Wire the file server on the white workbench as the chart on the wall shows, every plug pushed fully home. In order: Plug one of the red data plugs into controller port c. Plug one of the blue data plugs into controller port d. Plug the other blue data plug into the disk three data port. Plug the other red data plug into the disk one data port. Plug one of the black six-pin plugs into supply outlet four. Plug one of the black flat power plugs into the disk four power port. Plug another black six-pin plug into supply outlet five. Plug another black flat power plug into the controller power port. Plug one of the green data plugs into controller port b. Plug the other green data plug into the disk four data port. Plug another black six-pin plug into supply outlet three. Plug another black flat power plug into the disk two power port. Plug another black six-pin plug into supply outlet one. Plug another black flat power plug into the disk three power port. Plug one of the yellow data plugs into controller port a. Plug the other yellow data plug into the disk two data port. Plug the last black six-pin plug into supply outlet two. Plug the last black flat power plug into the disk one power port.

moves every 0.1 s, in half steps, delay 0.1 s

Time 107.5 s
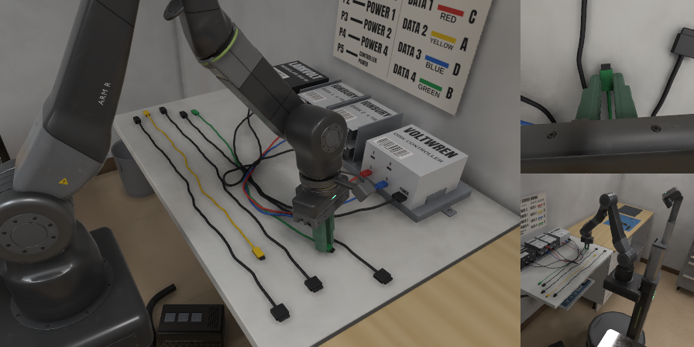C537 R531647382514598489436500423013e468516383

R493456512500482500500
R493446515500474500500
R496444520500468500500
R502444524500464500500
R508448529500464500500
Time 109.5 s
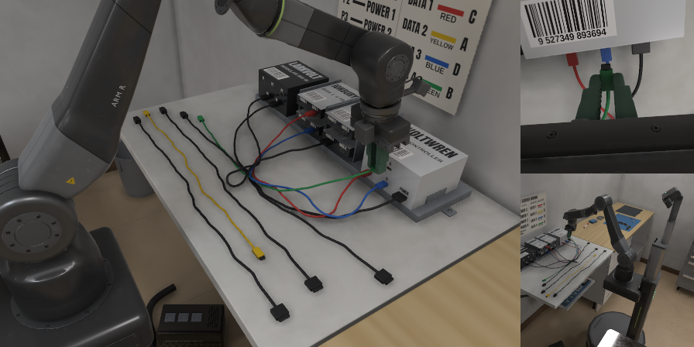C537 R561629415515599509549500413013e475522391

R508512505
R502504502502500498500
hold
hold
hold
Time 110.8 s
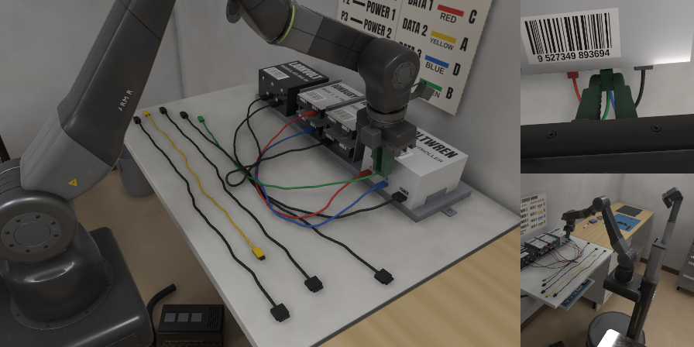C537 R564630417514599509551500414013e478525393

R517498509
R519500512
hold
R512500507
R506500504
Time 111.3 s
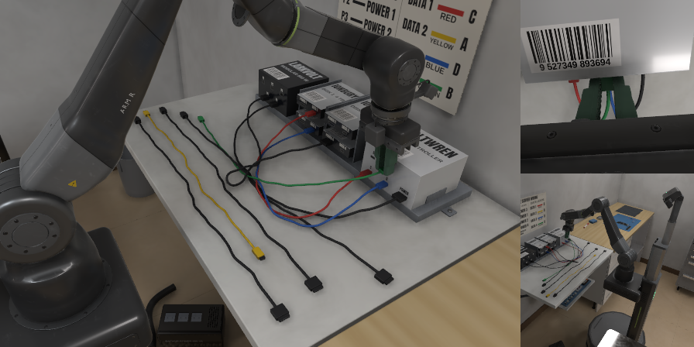C537 R565630418513599508551500414013e480526393

R500500502
R498500500
R496498500
hold
hold
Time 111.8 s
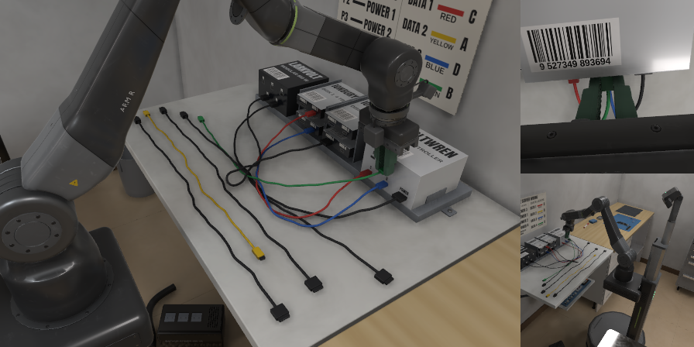C537 R565630418515598509551500414013e479525393

R496498500502500500510
R496498500502500500509
hold
hold
R496492498500496500500
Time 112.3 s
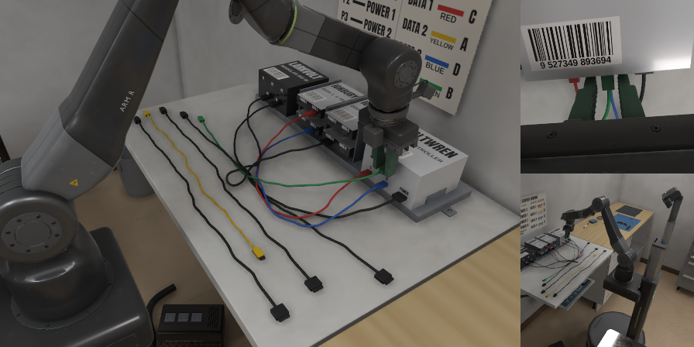C537 R564630418515598509551501414022e478525393

R492482493500488500500
R476464496500482500500
R456448505500476500500
R436446523500472500500
R422464546498472500500
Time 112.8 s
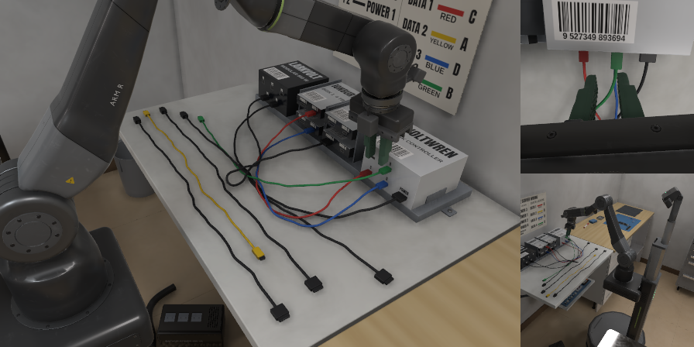C537 R556620419513598512566500425022e470518390

R415484564498472500500
R416496572500472500500
R418502574502472502500
R418506574500472502500
R418506574500472500500
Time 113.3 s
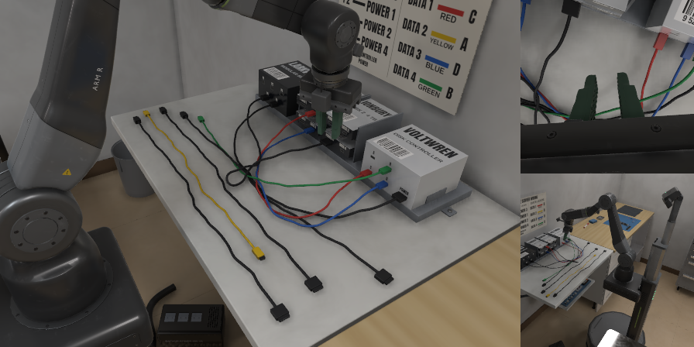C537 R533619438509599514584500445022e457513395

R416504574502472500500
R418504572502472500500
R418506572500472500500
R418506574500472500500
R418506574500472502500
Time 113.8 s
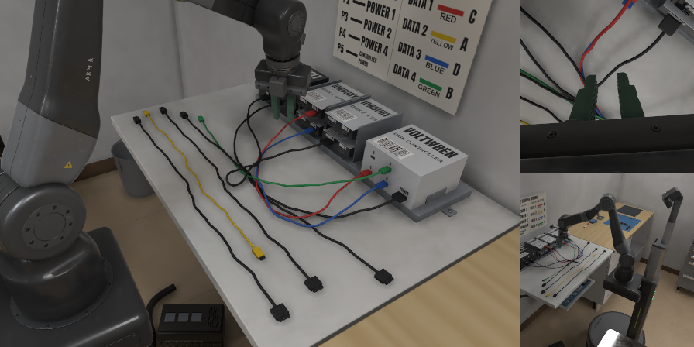C537 R510621459506599516595499469022e447512401

R418504572502472502500
R418504572502472500500
R418504570500472500500
R418506572500472500500
R420508572502472500500
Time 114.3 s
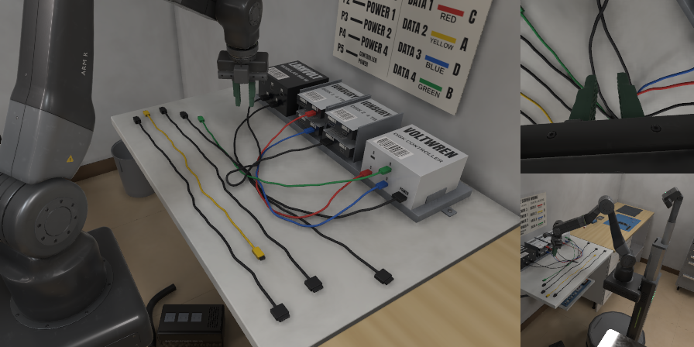C537 R488623480501599517600500496022e439513410

R420510572502472502500
R421520568500472502500
R423532566500472500500
R431546559502472500500
R442556548502472500500
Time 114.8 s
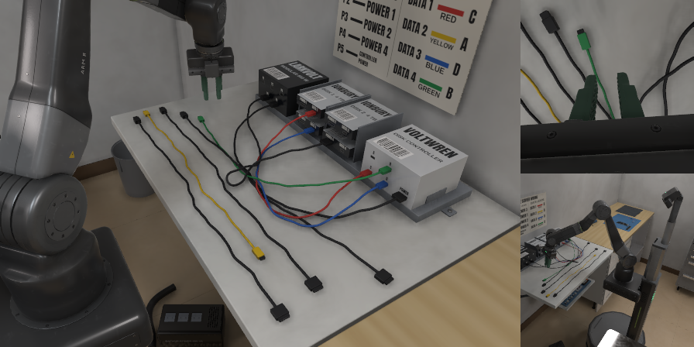C537 R467631499496599516597500523022e433519422

R459552533502474500500
R475538518502478502500
R489520507502486502500
R496506500
hold
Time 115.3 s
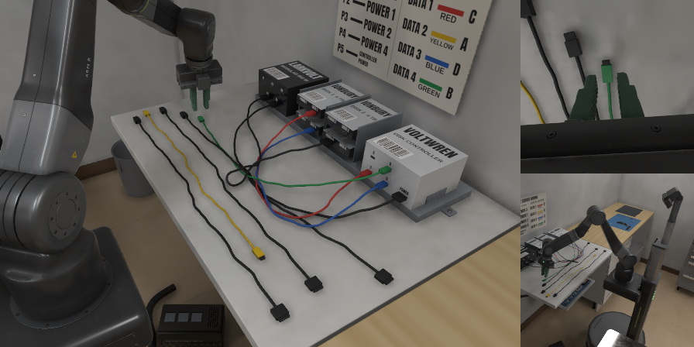C537 R460640504493598516592500539022e432525430

hold
R500498498
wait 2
R502498496
hold
R500498496
hold
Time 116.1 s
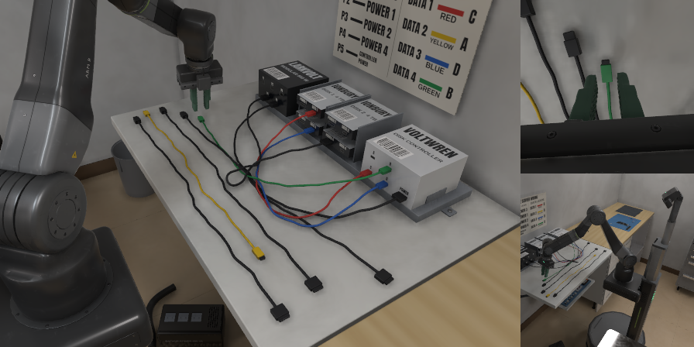C537 R461640504493598516592500538022e432525429

hold
R498510496
R498522496
R498530498
R498534498500498498500
R498528496
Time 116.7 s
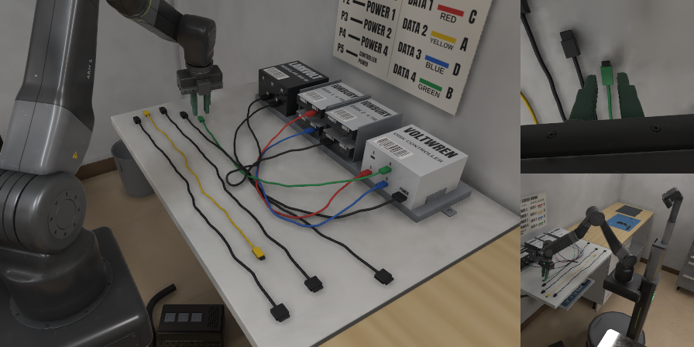C537 R461646504493598516592500538022e433527433

R500514498500500500500
R500504498
hold
R498498498500500500478
hold
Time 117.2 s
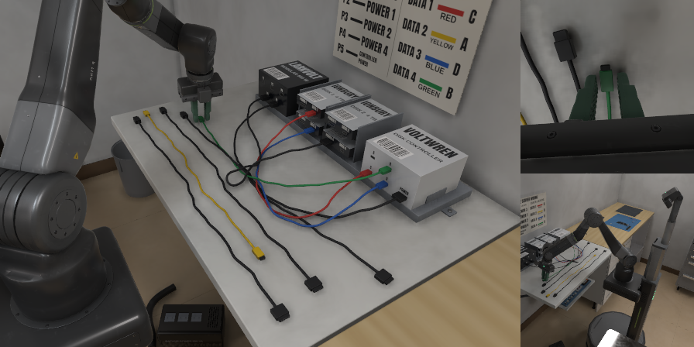C537 R461649504493599516592500539022e433528434

hold
hold
hold
hold
R502488494500508500500
R505472488500516500500
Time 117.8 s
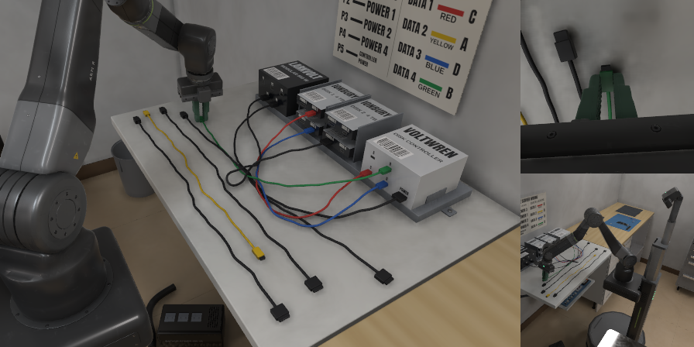C537 R460649504493599516592500538013e433528433

R510446481502524500500
R518428473502530500500
R533422460500530500500
R546426451498530500500
R558438444498530500500
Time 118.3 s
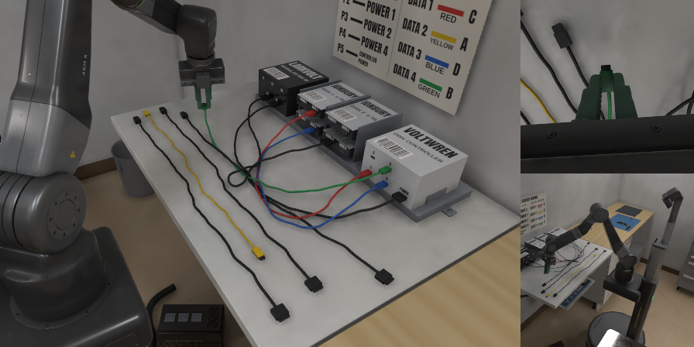C537 R467632497497598518599500514013e433518420

R569456439500530500500
R577472438500532500500
R579482436498532500500
R579488434498530498500
R581492434500530498500
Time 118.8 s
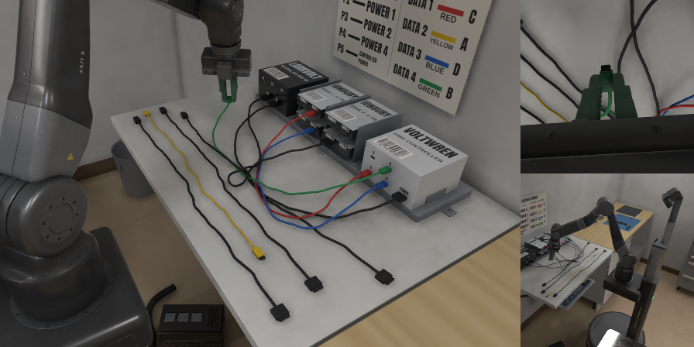C537 R487623481502599517599501484013e439513409

R581492436500530500500
R581494436500530500500
R581494436500530498500
R581492434500530498500
R581494436498530500500
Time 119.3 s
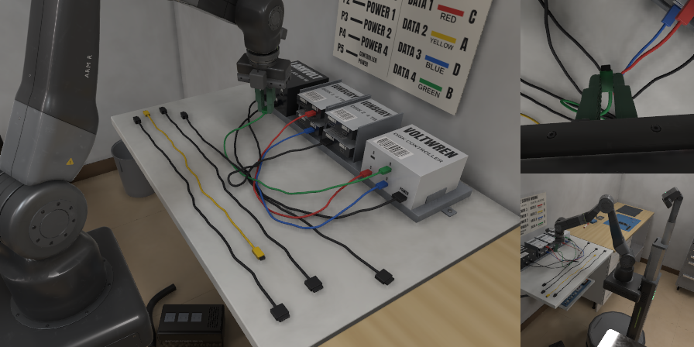C537 R510622463507598516590500457013e448513403

R581496438498532500500
R581506440500532500500
R583516444500530498500
R579536458500530498500
R572554473500530500500
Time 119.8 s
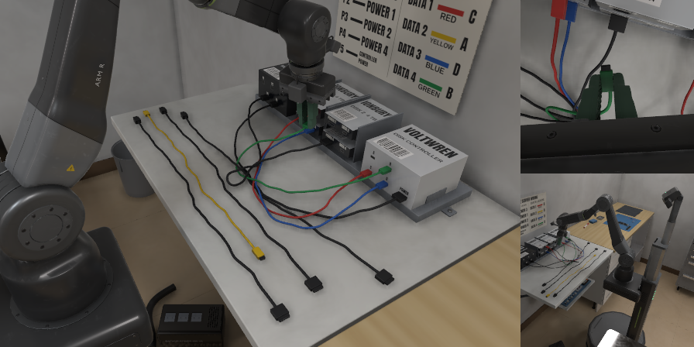C537 R533624448511599513573500432013e460517401

R555562490500530500500
R536558503500530498500
R518542505500524498500
R508524505500518498500
R504510502500510498500
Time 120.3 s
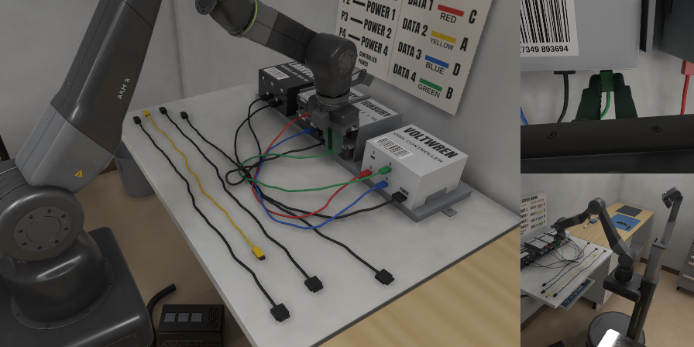C537 R544639447514599509553500415013e470526407

hold
R498498498
hold
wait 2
R502500500
R504500502
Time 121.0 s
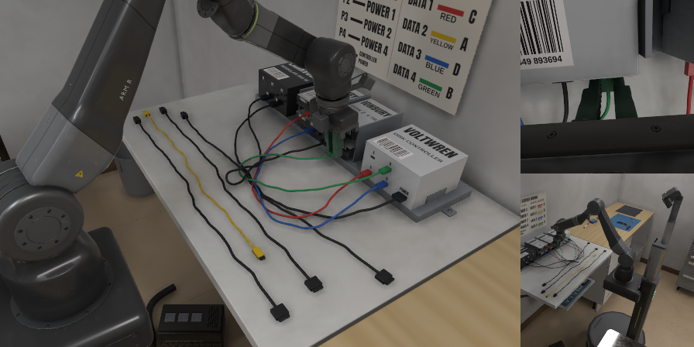C537 R545640447515598509551500414013e470526408

R506500504
R508498505
R512500505500500500500
R513500507
R517500509
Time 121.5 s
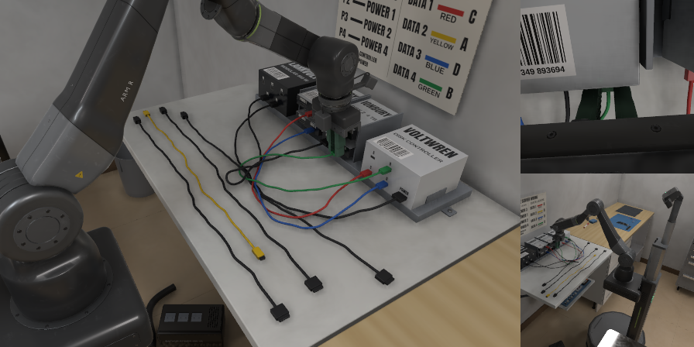C537 R546639448514599508551500414013e472528409

R519500512
hold
hold
R508500505
R502500500
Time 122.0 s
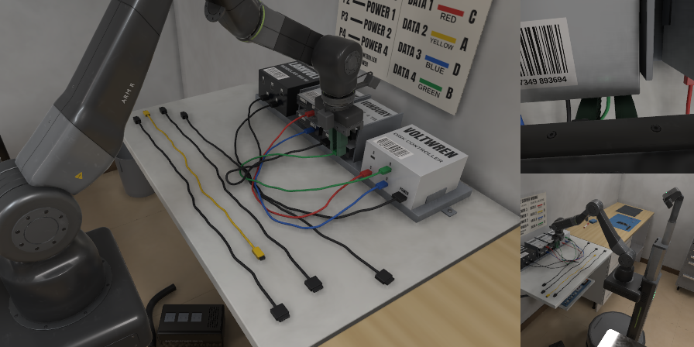C537 R547639448513599508551500414013e472528409

R500500498
R498500498
R498500498
hold
hold
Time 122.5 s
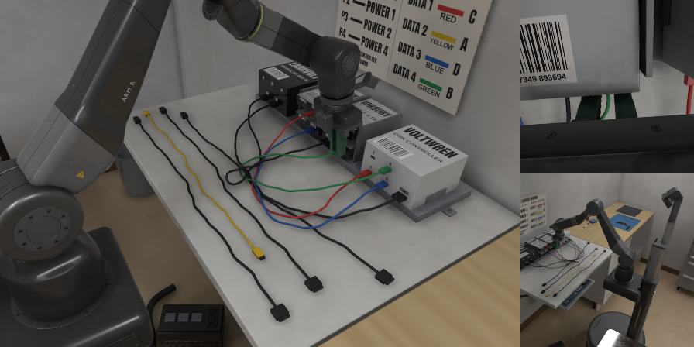C537 R547640448515599509551500414013e472527409

R498500498500500500510
R498500498500500500509
hold
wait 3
R496492498500496500500
R494480496500488500500
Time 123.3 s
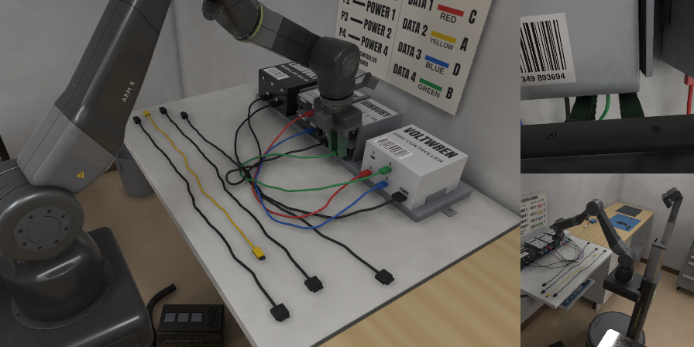C537 R547640448514599509551500414022e471527408

R486458495500480500500
R476432494500472500500
R460422501500468500503
R439426515500468500500
R423444534500468500500
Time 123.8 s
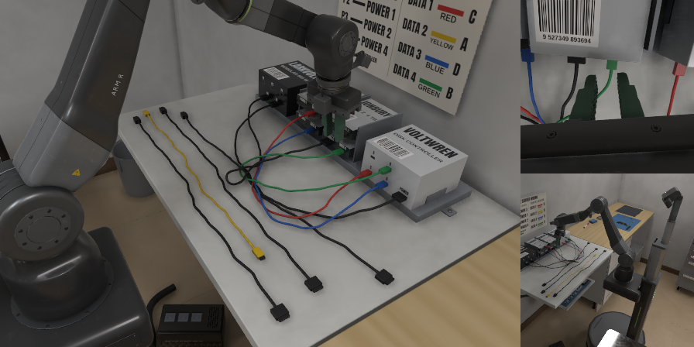C537 R540625448512599512570500428022e461518402

R412470547500468500500
R409490555500468502500
R409502559500468502500
R411506561500468500500
R409506559500468500500
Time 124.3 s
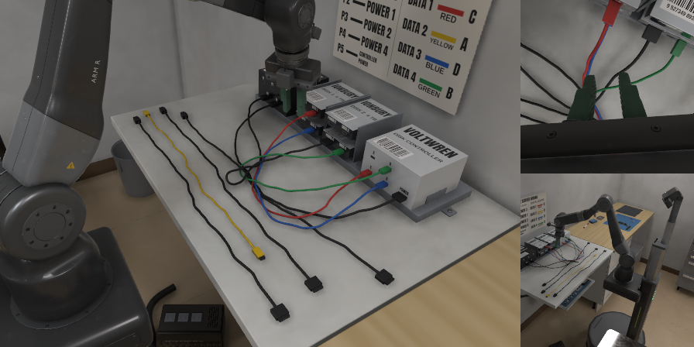C537 R516620463508599515588500453025e449514404

R409506559500468500500
R411506559502468500500
R411506559502468502500
R409506557500468502500
R409506559500468500500
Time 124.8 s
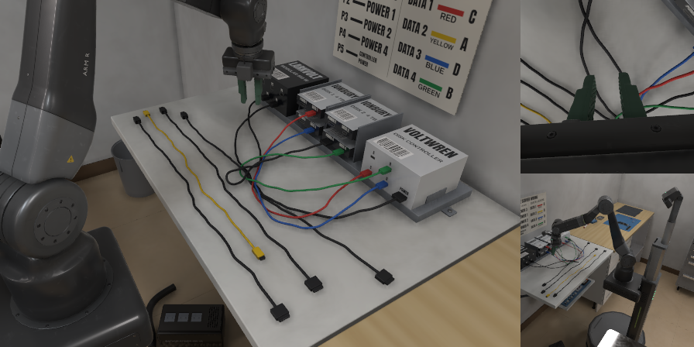C537 R491622479503599516598500482025e439514410

R411506559502468500500
R411508559502468500500
R411512557502470502500
R413522556500470502500
R418534554500468500500
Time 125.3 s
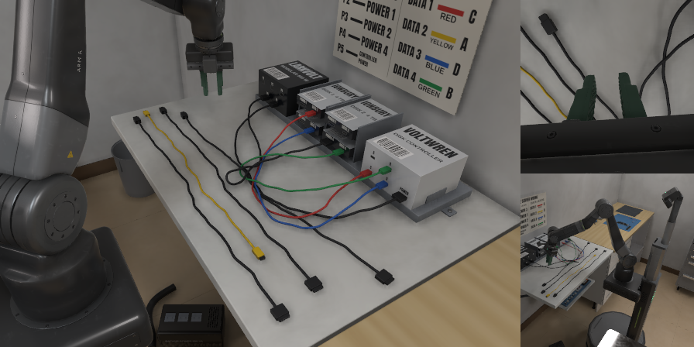C537 R466625496498599517599500512025e431517419

R426548546502468500500
R439556537502468500500
R456552525502472502500
R473538514500478502500
R488520505502484500500
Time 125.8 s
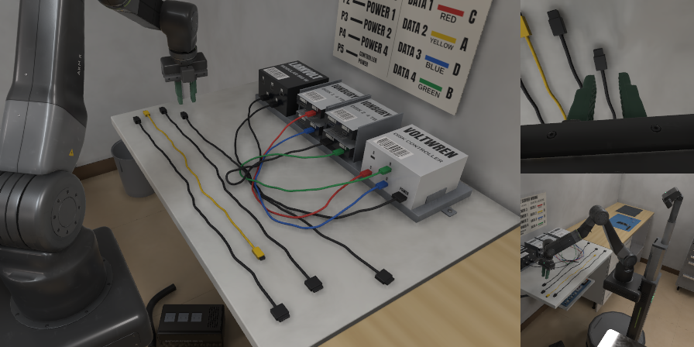C537 R450639507493599515592500540025e427524430

R494506500
R498498498
hold
hold
R500520498
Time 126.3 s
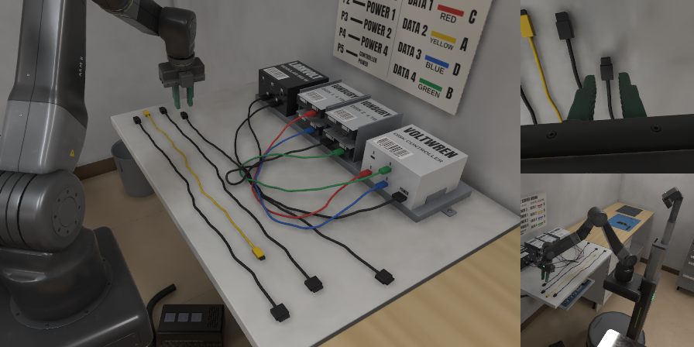C537 R449640508492598516590500545025e426525431

R500540496
R498538498
R498526496
R498512496500500500500
hold
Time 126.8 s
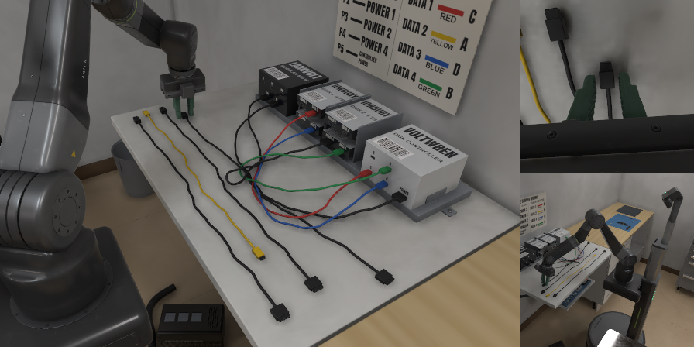C537 R448649508492598516590500545025e427528435

R500498498
R500498498500500500475
hold
hold
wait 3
R500490496
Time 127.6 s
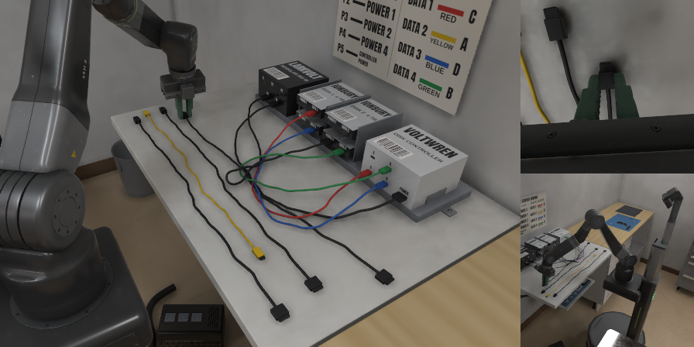C537 R448649508492598515590500545015e427528435

R503480492500502500500
R507466488500510500500
R509452485500520500500
R515442483500530500500
R523440482500536500500
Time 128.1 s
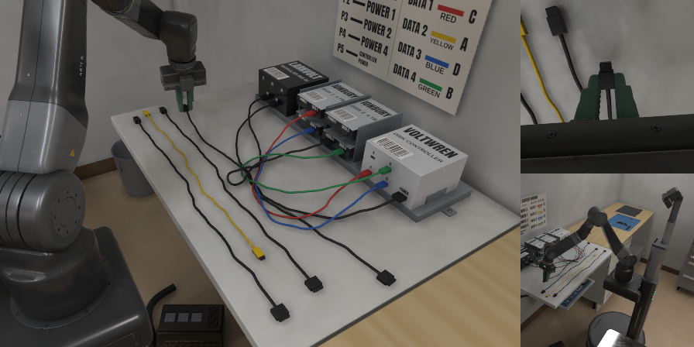C537 R451639505494598516595500531015e427523428

R533444483500536500500
R539450483500538500500
R547458484500538500500
R555464486500538498500
R559472488498538498500
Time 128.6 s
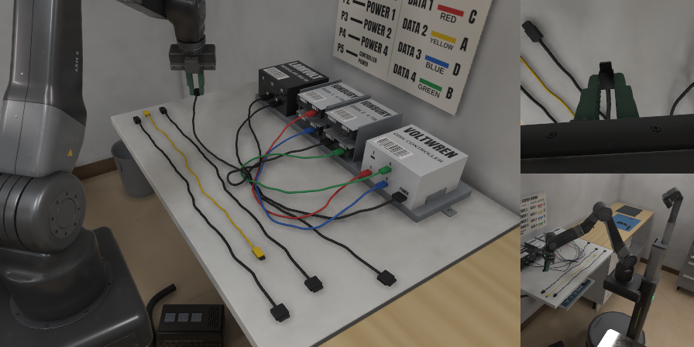C537 R463626501501598517600500495015e429518420

R561478491500538500500
R563484491500538500500
R565486491500538500500
R565490493500538500500
R565494493500538500500
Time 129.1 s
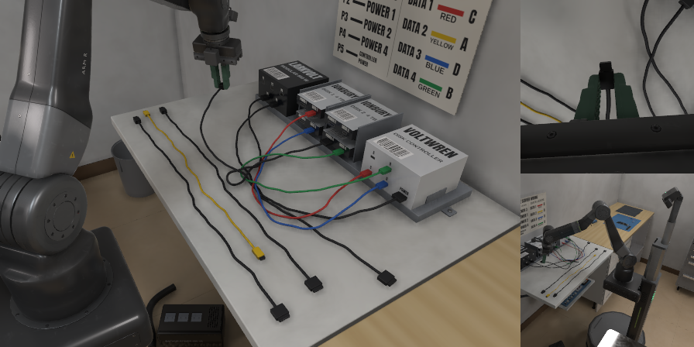C537 R480622499506599516591501459015e436519421

R565496495500538498500
R567498495500538498500
R564502497500538500500
R564508499500538500500
R562516503500538498500
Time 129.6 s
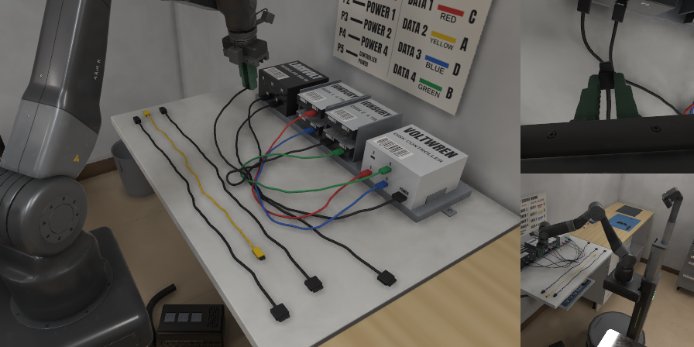C537 R499623499512599512571500429015e444524425

R558522506500536498500
R546526508500530500500
R531528508502522500500
R517522507502512498500
R510514503
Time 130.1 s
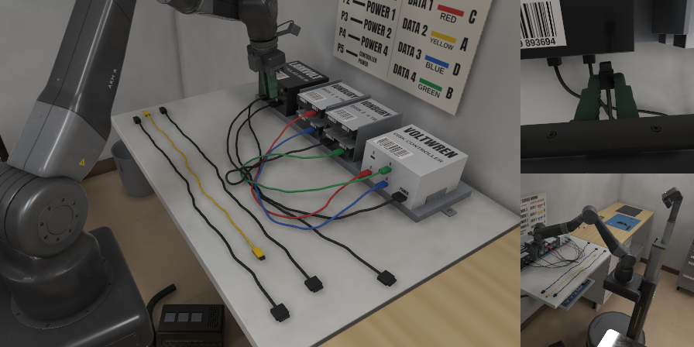C537 R510630502515599509551500414015e450532431

R504504500500500500500
hold
hold
hold
R502498498
R506498500
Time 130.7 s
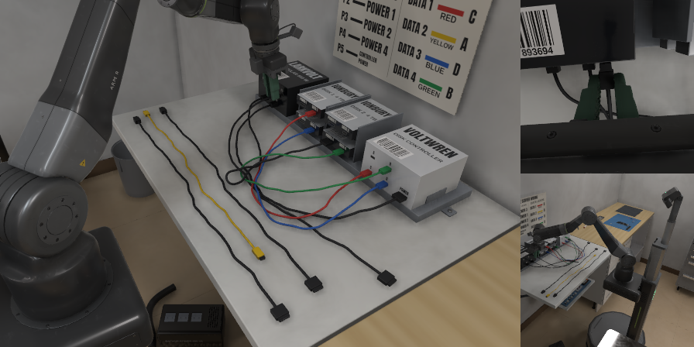C537 R511631503515599509551500414015e451533432

R508498501
R508498503
R512498505
R517498507
R519498510
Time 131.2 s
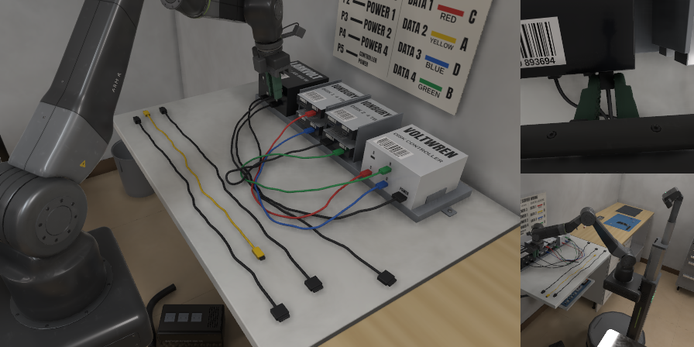C537 R513631504514599508551500414015e453535433

R521498512
hold
hold
R508500503
R502500500
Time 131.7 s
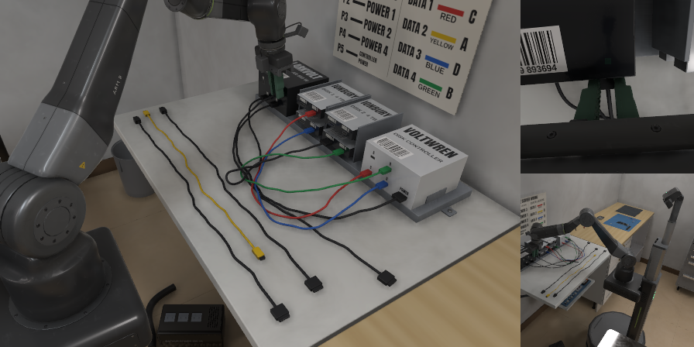C537 R514631504513599508551500414015e453536434

R498498498
R498498496
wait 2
R498498496500500500510
R498498496500500500509
hold
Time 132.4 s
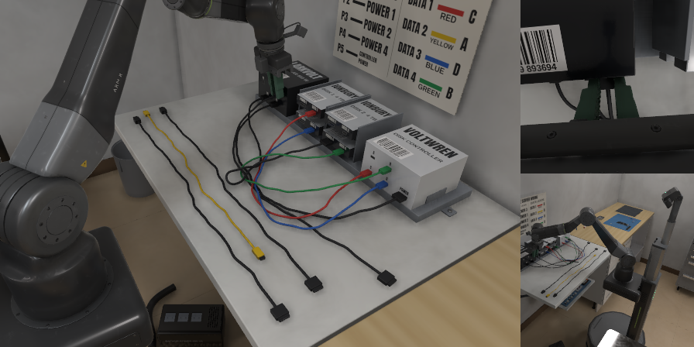C537 R514631504514599509551500414015e453534433

hold
hold
hold
R496492498500504500500
R492480493500512500500
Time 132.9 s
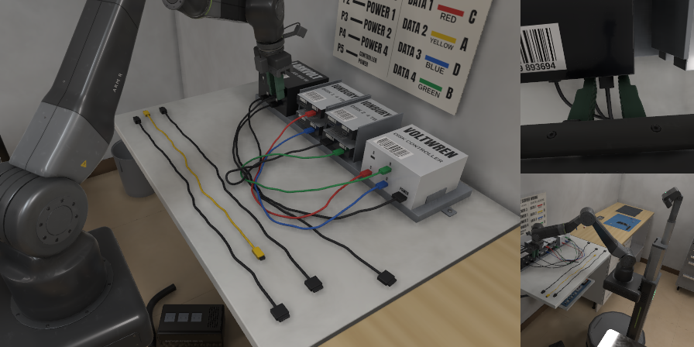C537 R513630504514599508550500413024e452534433

R490462479500518500500
R487446459500522500500
R495446433500524500509
R509462410500526500500
R522482397500526500500
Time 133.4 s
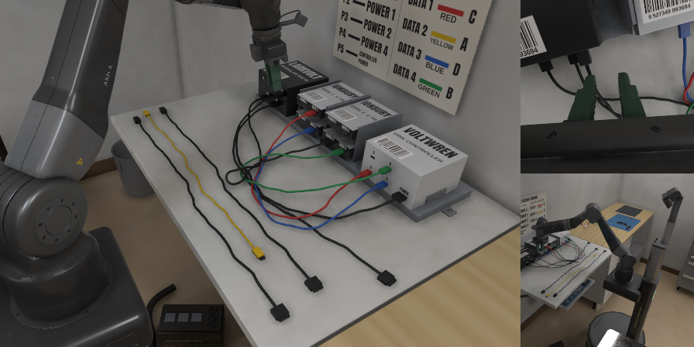C537 R512619490516599505531500405030e449524422

R530496394500526500500
R534502394500526500500
R534504394500526500500
R534504394498526500500
R534504394498526500500
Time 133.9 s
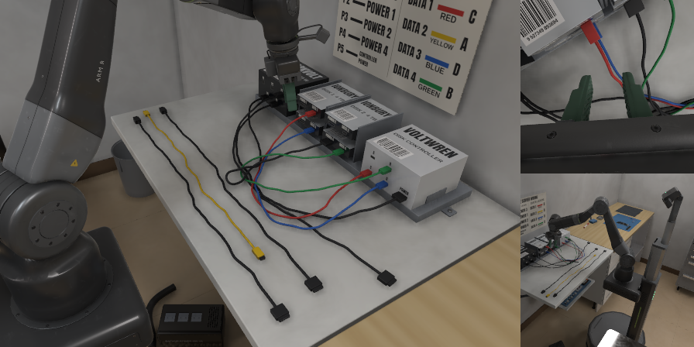C537 R522620462517599501506500400033e451516408

R534504396500526500500
R534506396500526500500
R534504396498526498500
R534504396498526498500
R534504396500526500500
